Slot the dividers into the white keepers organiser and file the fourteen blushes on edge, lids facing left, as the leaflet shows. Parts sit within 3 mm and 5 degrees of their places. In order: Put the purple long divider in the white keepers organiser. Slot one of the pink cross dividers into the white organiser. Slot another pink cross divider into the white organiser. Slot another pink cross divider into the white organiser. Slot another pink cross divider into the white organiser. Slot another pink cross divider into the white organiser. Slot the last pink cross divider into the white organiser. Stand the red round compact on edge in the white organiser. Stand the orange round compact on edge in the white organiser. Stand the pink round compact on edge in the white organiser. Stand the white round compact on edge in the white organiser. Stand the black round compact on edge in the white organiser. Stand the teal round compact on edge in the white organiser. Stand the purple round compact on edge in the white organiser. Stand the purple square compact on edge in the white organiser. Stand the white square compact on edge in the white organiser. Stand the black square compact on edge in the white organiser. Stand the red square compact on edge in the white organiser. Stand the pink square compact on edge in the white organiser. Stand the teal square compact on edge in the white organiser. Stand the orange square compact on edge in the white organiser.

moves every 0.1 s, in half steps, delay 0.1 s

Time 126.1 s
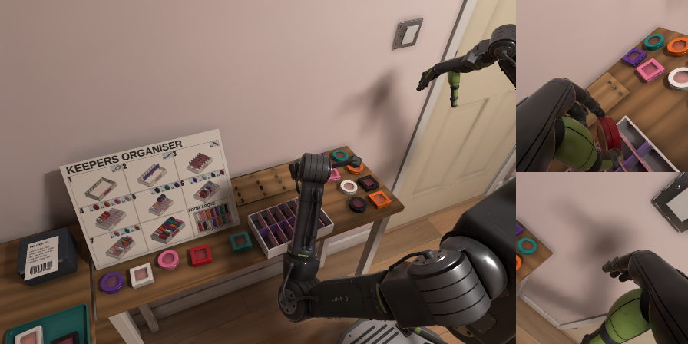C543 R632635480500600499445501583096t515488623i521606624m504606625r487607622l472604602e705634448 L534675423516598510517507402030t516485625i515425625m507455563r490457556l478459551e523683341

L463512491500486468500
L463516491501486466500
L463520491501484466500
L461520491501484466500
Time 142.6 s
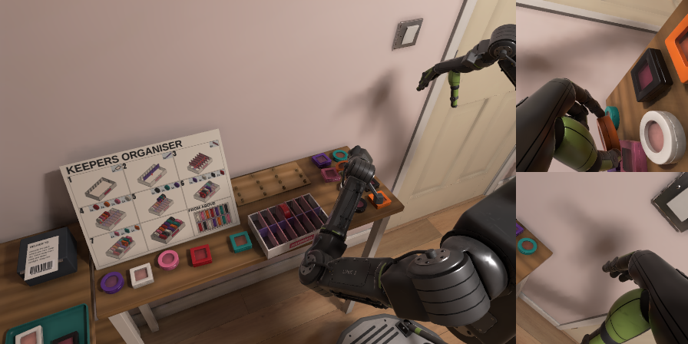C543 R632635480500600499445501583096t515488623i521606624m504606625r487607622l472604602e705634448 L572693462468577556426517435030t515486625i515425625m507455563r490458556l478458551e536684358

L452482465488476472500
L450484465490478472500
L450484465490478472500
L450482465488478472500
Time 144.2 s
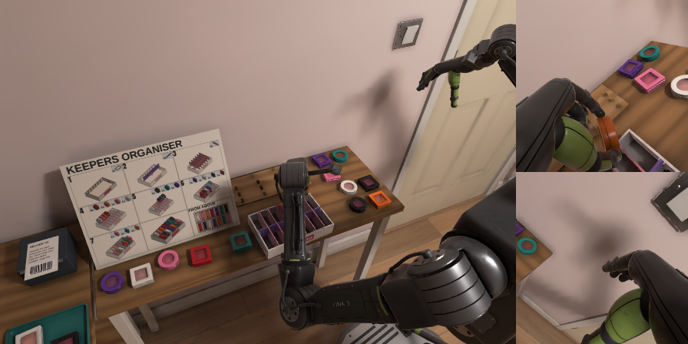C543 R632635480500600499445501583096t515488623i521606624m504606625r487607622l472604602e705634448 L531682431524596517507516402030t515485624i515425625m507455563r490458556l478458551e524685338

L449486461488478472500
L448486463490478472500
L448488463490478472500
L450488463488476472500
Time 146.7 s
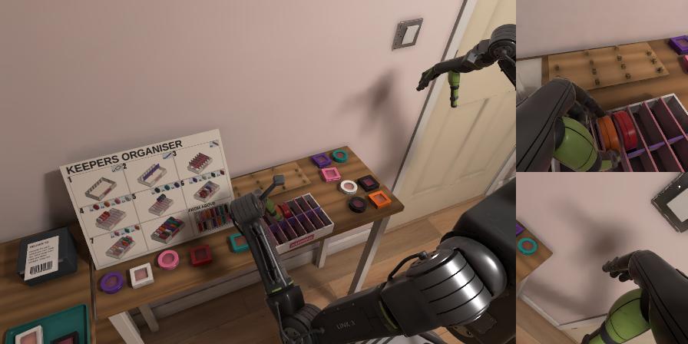C543 R632635480500600499445501583096t515488623i521606624m504606625r487607622l472604602e705634448 L510695415556581516543488411030t515485624i515425625m507455563r490458556l478458551e523688326

Lt500491499i501510498r500499500
Lt500494499i501507499
Lt500495499i501506499m500500501r500500502l501500501
Lt500496500i501505500m500500503r500501503l501501502
Lt500496500i500504500m500501504r500501503l501501503
Lt500496500i500503500m500501504r500501503l500501503
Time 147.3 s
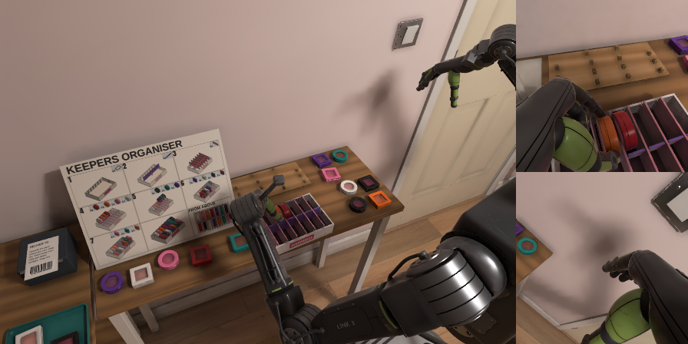C543 R632635480500600499445501583096t515488623i521606624m504606625r487607622l472604602e705634448 L510695415557581516543488411031t514486624i515425625m507455564r490458557l479459552e523688326

Lt500497500i500502500
Lt500499500i500501500m500499499r500500499l500500499
Lt500501500i500499500m500499497
Lt500503500i500497500
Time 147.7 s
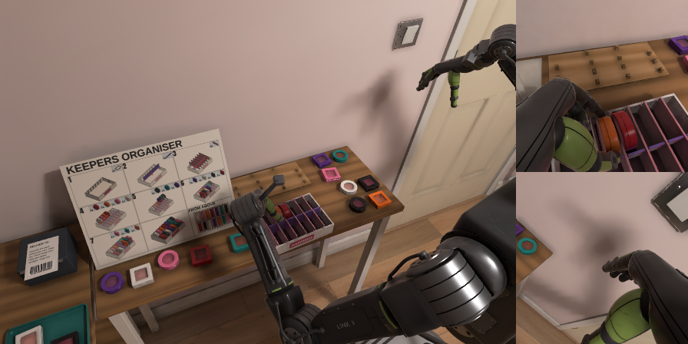C543 R632635480500600499445501583096t515488623i521606624m504606625r487607622l472604602e705634448 L510694415557581516543488411031t514487624i515424626m506456568r490458560l478460554e523688326

Lt500505500i500494500m500500499
Lt500502500m500501504r500500502l500500502
Li500495500
Li500496500
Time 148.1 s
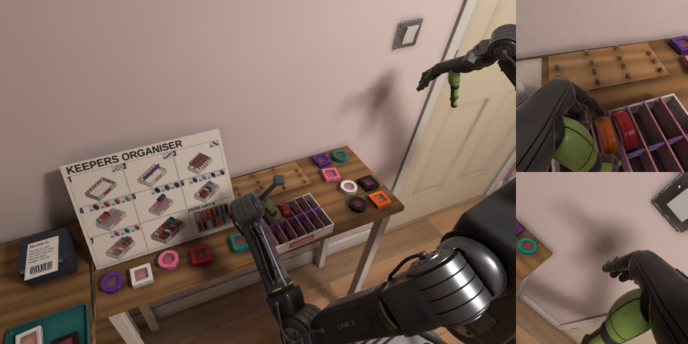C543 R632635479500600499445501583096t515488623i521606624m504606625r487607622l472604602e705634448 L510694415557581516543488411037t514490624i515420626m507456566r490458559l478460553e523688326

Lm500500502r500500502l501500501
Lt500499500i500500499m500500503l501501503
Lm500500504r500500502
Lt501499500i500501500r500500502l500501503
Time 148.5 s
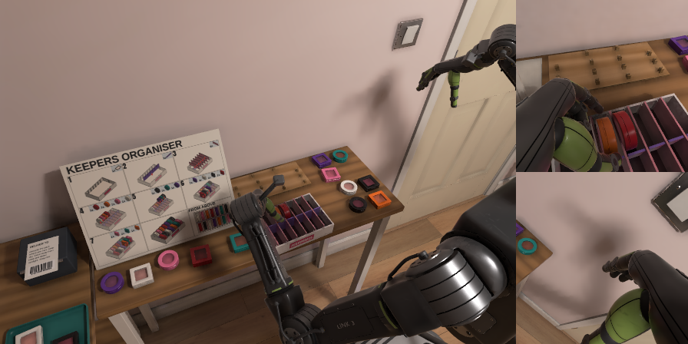C543 R632635480500600499445501583096t515488623i521606624m504606625r487607622l472604602e705634448 L510695415556581516543488411038t514489624i515417626m506456570r490458562l479460556e523688326

Lm500500502r500500502
Lr500500502l500500502
L500492498
L498482498r500501501
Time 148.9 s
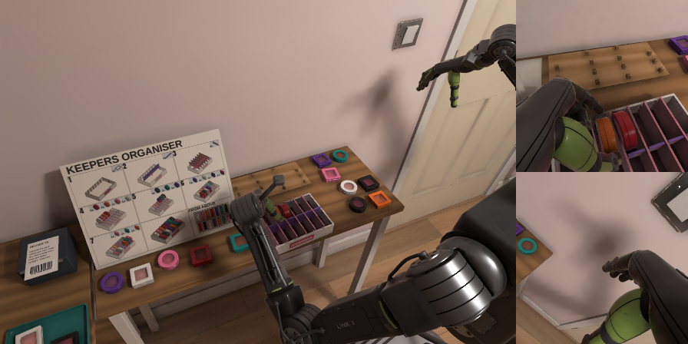C543 R632635480500600499445501583096t515488623i521606624m504606625r487607622l472604602e705634448 L510694415557581516543488411036t515489624i515418626m506457574r490458564l478461559e523688326

L491464495r500501501
L481454489502502502500t500501500i500499500
L470466484504510513500r500501501
L464486479507520523500
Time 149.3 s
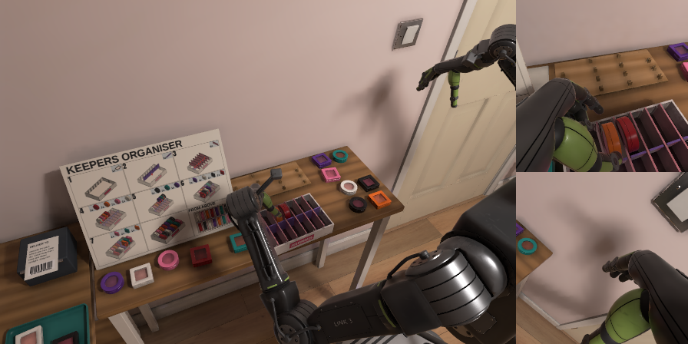C543 R632635480500600499445501583096t515488623i521606624m504606625r487607622l472604602e705634448 L507687414555582516542490410037t515489624i515418626m506457574r490459565l478461560e521685327

L459498476508524527500t500501500i500499500
L455500476508524529500t500502500i500499500
L453502474508522529500i500499500
L455504474510522530500t500502500i500498500
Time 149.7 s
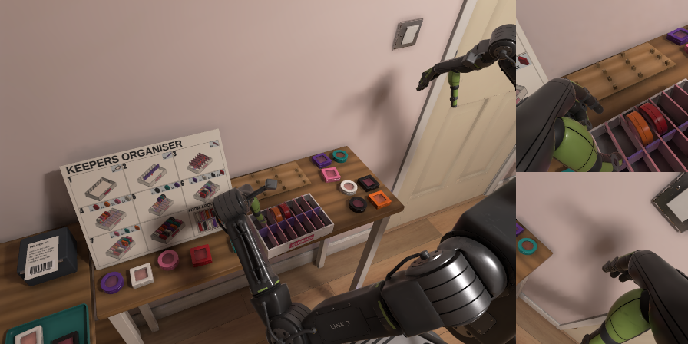C543 R632635479500600499445501583096t515488623i521606624m504606625r487607622l472604602e705634448 L497687409539591513527502404039t515490624i515416626m506457574r490460566l478461560e516681323

L455504474510524530500
L453504472508524527500t500502500i500498500
L453504472508522527500t500501500
L455504474508522529500t500502500i500499500
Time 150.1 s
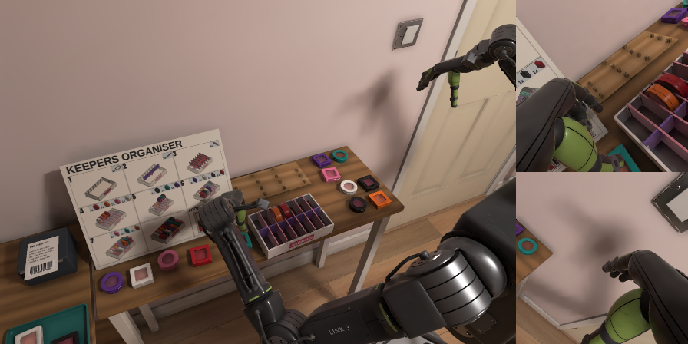C543 R632635479500600499445501583096t515488623i521606624m504606625r487607622l472604602e705634448 L486689404521597514508513401041t515492624i515414626m506457574r490460566l478461560e514679318

L455504474508524529500t500501500i500499500
L455504474508524529500t500501500i500499500
L453506472508522529500
L453504472508522527500
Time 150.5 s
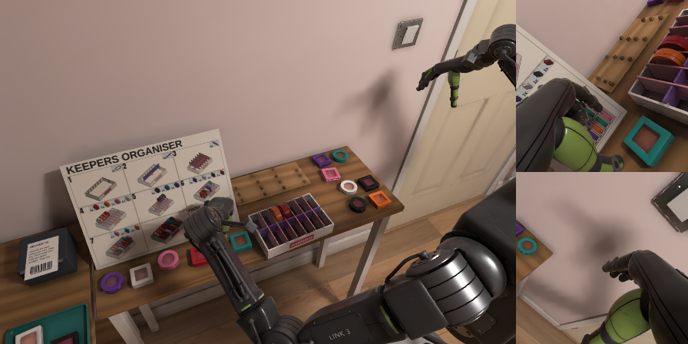C543 R632635479500600499445501583096t515488623i521606624m504606625r487607622l472604602e705634448 L475690398502598518487518403043t515493624i515413626m506457574r490460566l478461560e512676314

L453504472508524527500
L453504472508524529500
L455506472508524529500
L455506472508522529500
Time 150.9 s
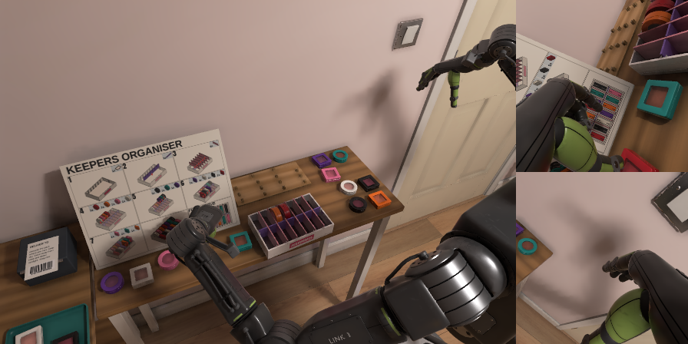C543 R632635479500600499445501583096t515488623i521606624m504606625r487607622l472604602e705634448 L464692393486596526466519408043t515493624i515413626m506457574r490460566l478461560e510674311

L453506472508522529500
L453506472508524529500
L453506472508524529500
L453506472508524529500
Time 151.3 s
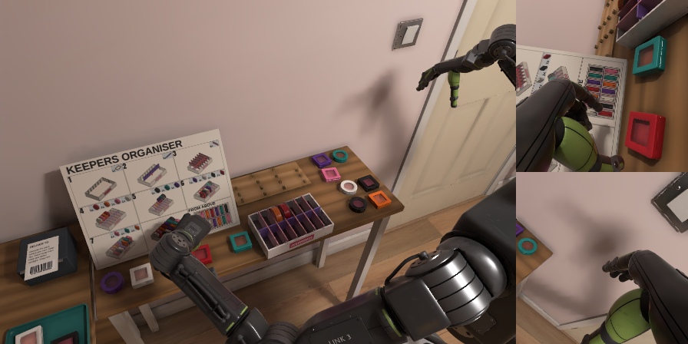C543 R632635479500600499445501583096t515488623i521606624m504606625r487607622l472604602e705634448 L453693387471589536447516417043t515493624i515413626m506457574r490460566l478461560e509672309

L453504472508522529500
L451504471508522529500
L455506472508522527500
L457506474506522527500
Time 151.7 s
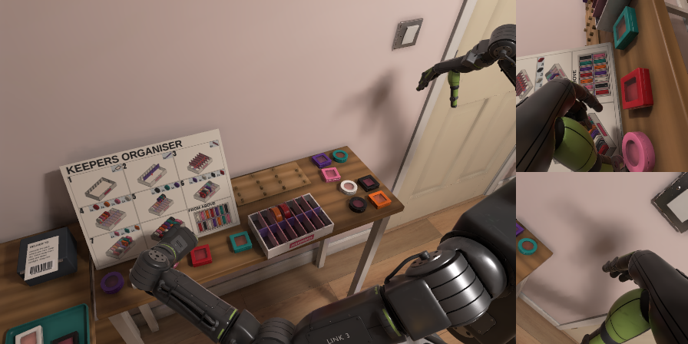C543 R632635479500600499445501583096t515488623i521606624m504606625r487607622l472604602e705634448 L442695382460579547431508428043t515493624i515413626m506457574r490460566l478461560e507669310

L468504480505516521500
L481500487502510512500
L493498495501504506500
L500498498
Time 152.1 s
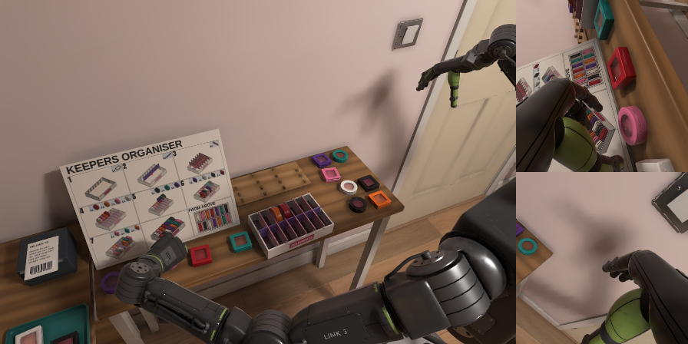C543 R632635479500600499445501583096t515488623i521606624m504606625r487607622l472604602e705634448 L436696378455571554423501436043t515493624i515413626m506457574r490460566l478461560e505665312

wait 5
L502496500
hold
hold
L502498500
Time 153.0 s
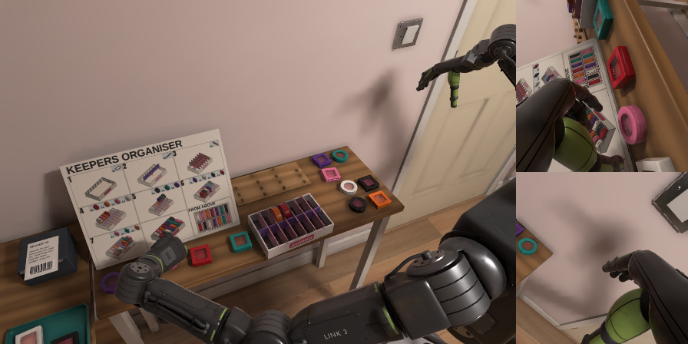C543 R632635479500600499445501583096t515488623i521606624m504606625r487607622l472604602e705634448 L436696378455571554423500436043t515493624i515413626m506457574r490460566l478461560e505665312

hold
L506504501500496500500
L510516501500488500500
L514530500500486500500
L512540500500488502500
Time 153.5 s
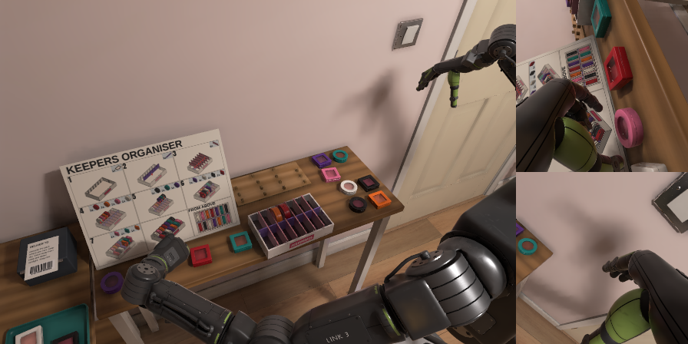C543 R632635479500600499445501583096t515488623i521606624m504606625r487607622l472604602e705634448 L437699379452571552427500432043t515493624i515413626m506457574r490460566l478461560e506668310

L508538499500492502500
L504526501
L500512500
hold
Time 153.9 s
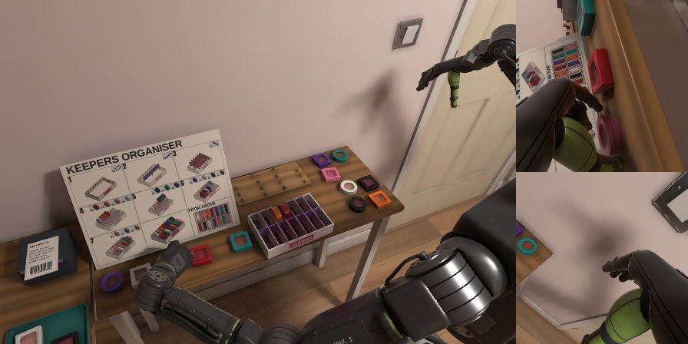C543 R632635479500600499445501583096t515488623i521606624m504606625r487607622l472604602e705634448 L438706379449571549430500428043t515493624i515413626m506457574r490460566l478461560e510673308

L502498498
Lt500495500i500504500
hold
Li500504500
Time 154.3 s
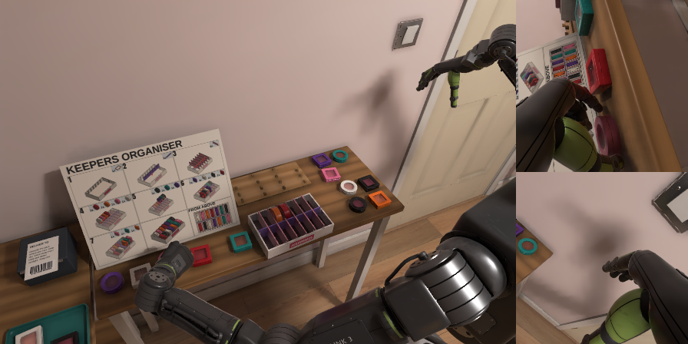C543 R632635479500600499445501583096t515488623i521606624m504606625r487607622l472604602e705634448 L438706379449571549430500428040t515491624i515415626m506457574r490460566l478461560e510673309

Lt500496500i500504500
Li500505500
Lt500497500i500505500
Lt500497500i500505500
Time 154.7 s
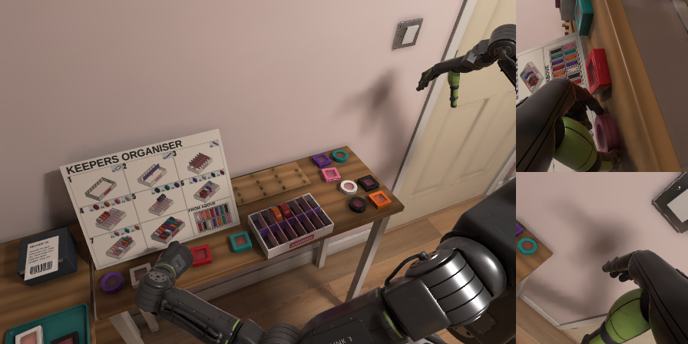C543 R632635479500600499445501583096t515488623i521606624m504606625r487607622l472604602e705634448 L438706379449571549430500428033t515487624i515420626m506457574r490460566l478461560e510673309

Lt500501500i500501500
Lt500495499i501505499r500500499l501500499
Lt500491499i501509499m500500497r500500497l501500497
Lt500488499i501511499
Li501510499m500500497r500500497l501500497
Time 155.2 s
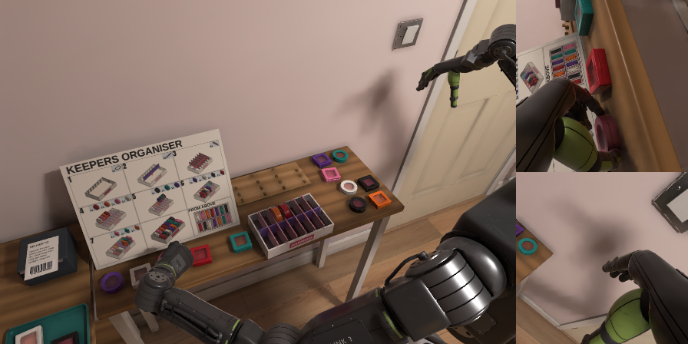C543 R632635479500600499445501583096t515488623i521606624m504606625r487607622l472604602e705634448 L438706379449571549430500428031t515486624i515423625m506456572r490460564l479461558e510673309

Lt501487499i501512498m500500497r500500497l501500498
Li501513498m500500497l500500498
Lt501487498m500500497r500500497l500500498
Lm500500497l500500498
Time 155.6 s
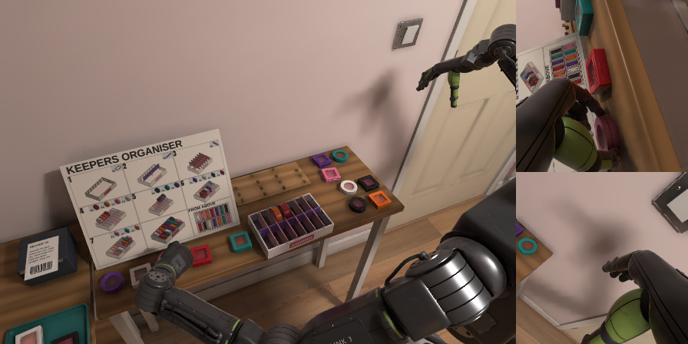C543 R632635479500600499445501583096t515488623i521606624m504606625r487607622l472604602e705634448 L438706379449571549430500428030t515485624i515424625m507456568r490460561l479461555e510673309

L502492498m500500497r500499497l500499498
L502482500
L508460503500498498500m500500497r500499498l500499498
L515446506501496496500
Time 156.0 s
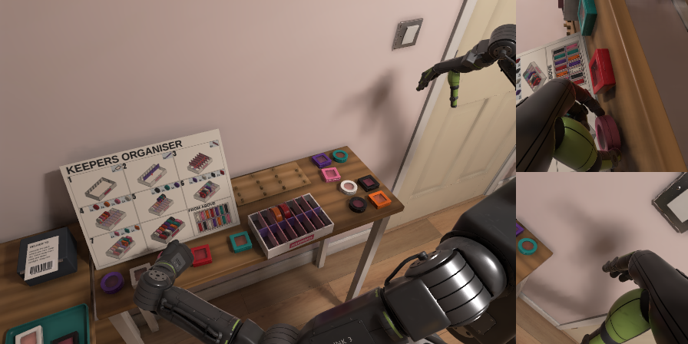C543 R632635479500600499445501583096t515488623i521606624m504606625r487607622l472604602e705634448 L438704379449571549430500428030t515485624i515424625m507456565r490460558l479460553e510673308

L523454509498490486500
L530472516493484475500m500499499r499499499l500499499
L537480523494482469500
L541480524494480469500
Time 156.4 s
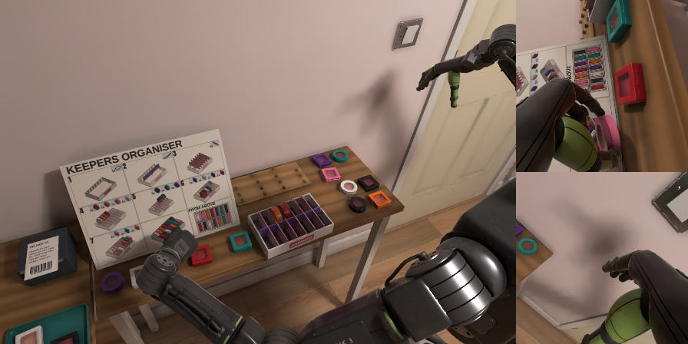C543 R632635479500600499445501583096t515488623i521606624m504606625r487607622l472604602e705634448 L444696382455579542438506422030t515485624i515424625m507456563r490459557l478459551e509672307

L543482522492480469500r500498499
L543482522494482469500
L542482522494482469500
L541482524494480469500
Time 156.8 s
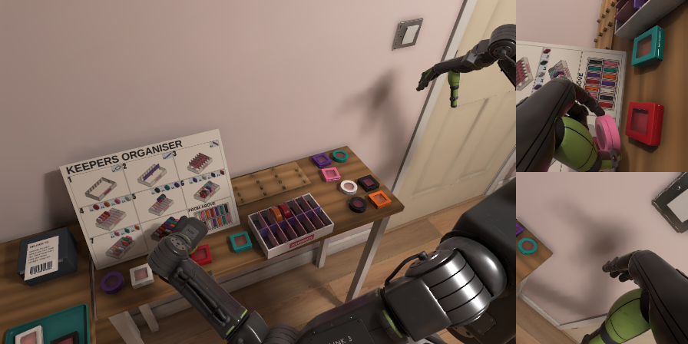C543 R632635479500600499445501583096t515488623i521606624m504606625r487607622l472604602e705634448 L453693386470590532452515413030t515485624i515424625m507455563r490457556l478458551e509672308

L541482524494480469500
L542482522492480469500
L542482522492480469500
L542482522494480469500
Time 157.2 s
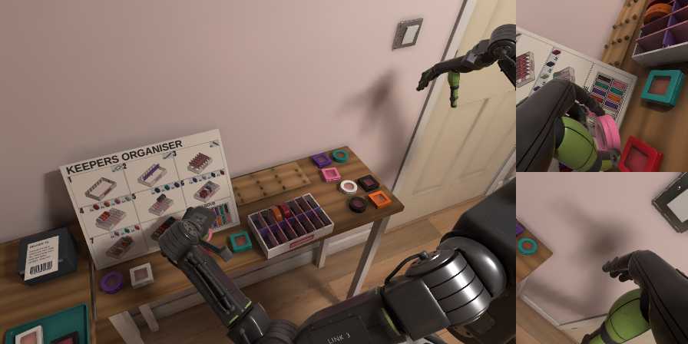C543 R632635479500600499445501583096t515488623i521606624m504606625r487607622l472604602e705634448 L462690391488596524470519407030t515485624i515424625m507455563r490457556l478458551e509672310

L542482522494480469500
L542484522492480469500
L540484521492480469500
L540484521494480469500
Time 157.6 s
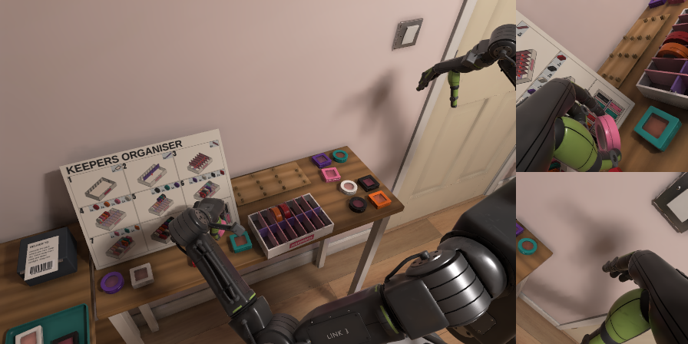C543 R632635479500600499445501583096t515488623i521606624m504606625r487607622l472604602e705634448 L472687396508598518489519402030t515485624i515424625m507455563r490457556l478458551e509673314

L542486522494480469500
L540486519492480469500
L540484519492480469500
L542484522494480469500
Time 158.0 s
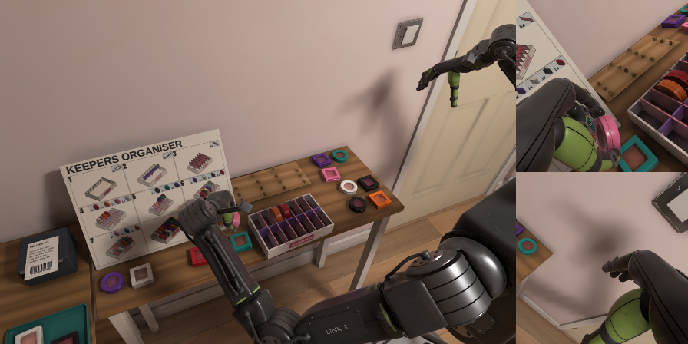C543 R632635479500600499445501583096t515488623i521606624m504606625r487607622l472604602e705634448 L481684401529595515508513401030t515485624i515424625m507455563r490457556l478458551e510674317

L542486522494480469500
L542486520492480469500
L540486519492480469500e512514520
L540486519494480469500e513516520
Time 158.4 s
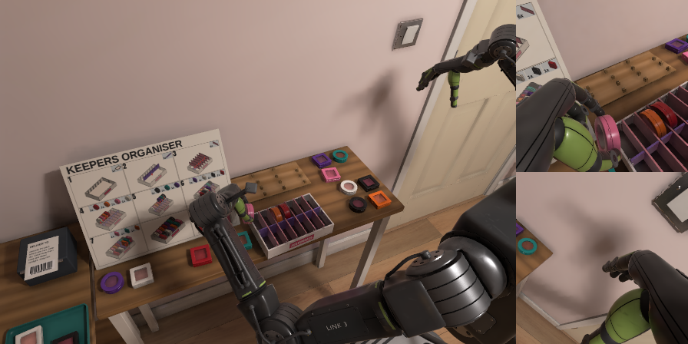C543 R632635479500600499445501583096t515488623i521606624m504606625r487607622l472604602e705634448 L491681406548586516525504403030t515485624i515424625m507455563r490457556l478458551e511676320

L540488519494480469500
L538492517494482471500
L532504514493484475500
L529516512495488479500
